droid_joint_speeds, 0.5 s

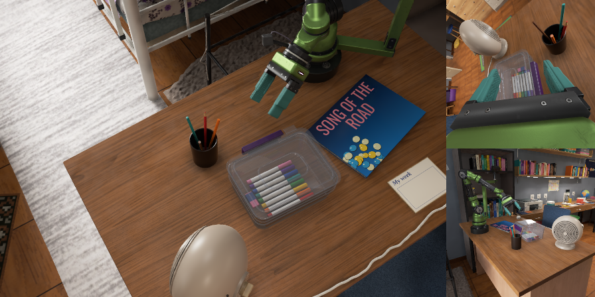R joints -45 -20 -40 139 -96 42 -64, 369 -97 235, 69 -39 -61, -70 -59 -41, 85. Camera 1067 -18 1172, -50 -14 -85, -23 97 -2

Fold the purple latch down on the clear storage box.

[0.01, -0.04, 0.03, -0.02, 0.05, 0.04, -0.09, 0.10]
